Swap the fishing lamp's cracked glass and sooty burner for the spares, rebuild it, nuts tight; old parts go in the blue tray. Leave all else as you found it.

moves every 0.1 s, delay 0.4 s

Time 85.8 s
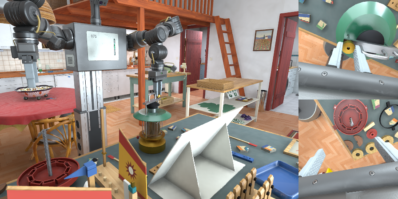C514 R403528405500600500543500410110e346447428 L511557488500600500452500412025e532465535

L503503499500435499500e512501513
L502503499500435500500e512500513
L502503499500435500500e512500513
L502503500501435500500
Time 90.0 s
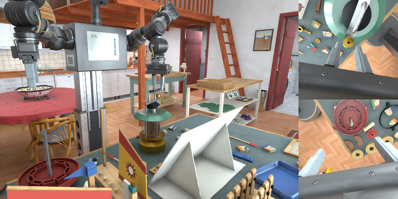C514 R403528404500600500543500410110e346447428 L512549487500600500420500560030e524447535

L499501498501563500500
L499502498501551500500
L500507498500528500500
L500512499500509500500
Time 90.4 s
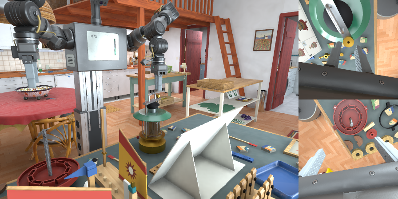C514 R403528404500600500543500410110e346447428 L512549487500600500482500598030e524447535

L501517499
L500518499
L500517498
L499512498500500500470
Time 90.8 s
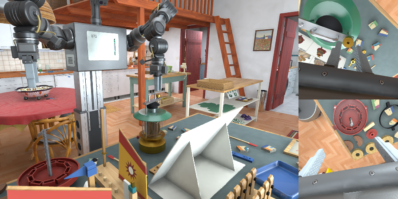C514 R403528404500600500543500410110e346447428 L512550487500600500546500589030e521444534

hold
hold
hold
hold
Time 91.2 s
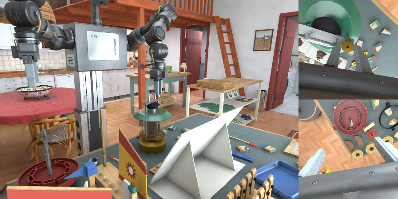C514 R403528404500600500543500410110e346447428 L512556487500600500547500588030e522448532

hold
L500501499500477499500
L500501499500454499500e526514517
L500501499500439500500
L500501499500437500500
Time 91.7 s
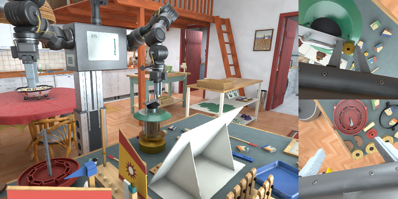C514 R403528404500600500543500410110e346447428 L512557487500600500547500588025e522449532

L500501499500437500500
L500501498500437500500
L500501498500437500500
L500501498500437499500
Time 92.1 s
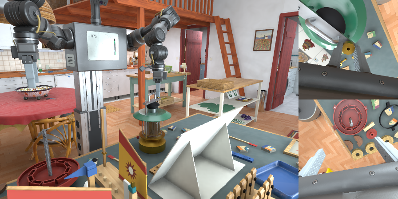C514 R403528404500600500543500410110e346447428 L512557487500600500501500600025e526454533

L500501498500438499500
L501501498500437500500e516507515
L501501498500437500500
L501501498500437499500
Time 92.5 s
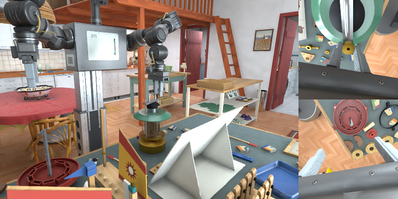C514 R403528404500600500543500410110e346447428 L512557488500600500426500567025e529459534

L501501498500437499500
L501501498500438500500e514505514
L501501498500437499500e511498513
L501501498500437499500e510495513
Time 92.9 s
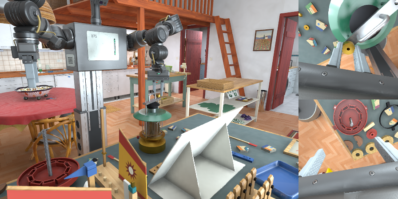C514 R403528404500600500543500410110e346447428 L512557488500600500400500492025e531463535

L501501498500437500500
L501501498500437500500e512498514
L501501498500438500500
L501501498500437499500e510496512
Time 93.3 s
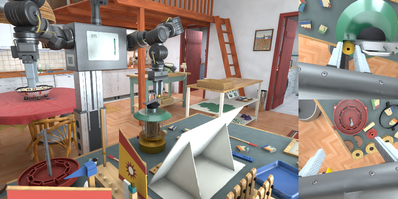C514 R403528404500600500543500410110e346447428 L512557488500600500439500421025e532465535

L501501499501437500500e512501513
L501501499501437500500e511497513
L501501499500437500500e512499514
L501501499500437500500e512499514
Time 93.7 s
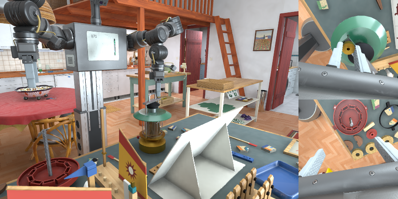C514 R403528404500600500543500410110e346447428 L512557487500600500517500402025e532465535

L500501499501437500500e511498513
L500501499501441500500
L500501499500460500500
hold
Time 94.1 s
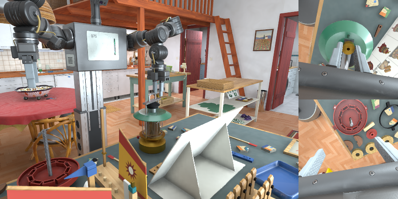C514 R403528404500600500543500410110e346447428 L512557487500600500585500447025e532465535

hold
L500501500501500500500
hold
hold
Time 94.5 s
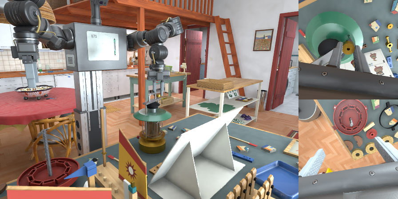C514 R403528404500600500543500410110e346447428 L512557487500600500598500518025e532466535

L500501499500500500510
hold
hold
L499501499
L499497498501514500500
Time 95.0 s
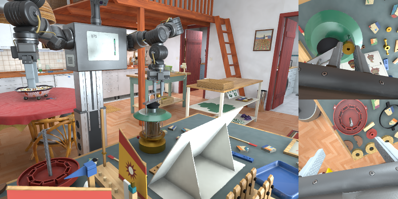C514 R403528404500600500543500410110e346447428 L512557487500600500598500521025e532466535

L499489498501537500500e507481514
L499482498500557500500
L499479499500565500500
L499484499500566500500
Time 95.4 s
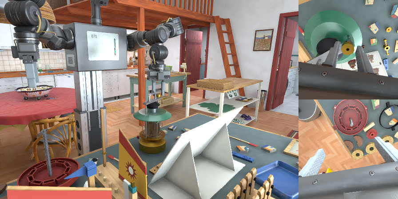C514 R403528404500600500543500410110e346447428 L512557487500600500599500516035e532466535

L500492499500565500500e505481514
L500499499500564500500e505484513
L500501498500563500500
L500501498500563500500
